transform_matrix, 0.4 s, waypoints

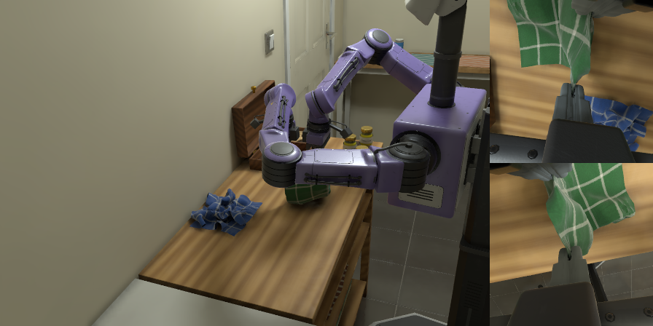R 375 66 963, 5 -5 -100, 14 -99 5, 2. L 475 80 963, -5 -6 -100, -13 99 -5, 2. Base. Camera -166 1277 1642, 50 -74 -45, -85 -53 -7
right matrix: 0.989 0.138 0.055 0.375 0.140 -0.989 -0.046 0.066 0.048 0.053 -0.997 0.963; gripper: 0.002
left matrix: -0.990 -0.133 -0.048 0.475 -0.130 0.990 -0.057 0.080 0.055 -0.050 -0.997 0.963; gripper: 0.002
base: 0.000 0.000 0.000

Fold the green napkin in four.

right matrix: 0.989 0.138 0.057 0.370 0.140 -0.989 -0.041 0.105 0.050 0.049 -0.998 0.915; gripper: 0.004
left matrix: -0.990 -0.133 -0.049 0.469 -0.130 0.990 -0.055 0.118 0.056 -0.049 -0.997 0.915; gripper: 0.000
